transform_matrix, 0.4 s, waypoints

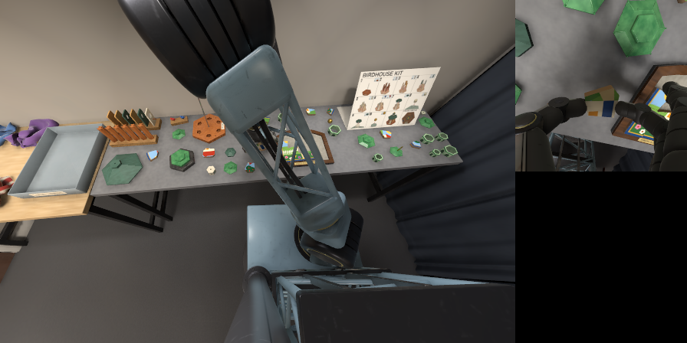R 518 173 69, 7 -15 -99, 46 -87 16, 40, tips 0 -33 158, 30 101 173, 0 31 160, -30 100 174. Base. Head -2 63. Camera 3 203 803, 45 -1 -89, -3 -100 0
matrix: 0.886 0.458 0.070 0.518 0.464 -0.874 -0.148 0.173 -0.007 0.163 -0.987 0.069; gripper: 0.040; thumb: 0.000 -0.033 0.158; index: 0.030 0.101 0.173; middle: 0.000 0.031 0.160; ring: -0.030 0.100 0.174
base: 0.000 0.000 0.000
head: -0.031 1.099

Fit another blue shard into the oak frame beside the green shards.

matrix: 0.510 0.849 0.137 0.520 0.860 -0.502 -0.088 0.127 -0.006 0.163 -0.987 0.086; gripper: 0.025; thumb: 0.000 -0.029 0.157; middle: 0.000 0.025 0.158
head: -0.028 1.099
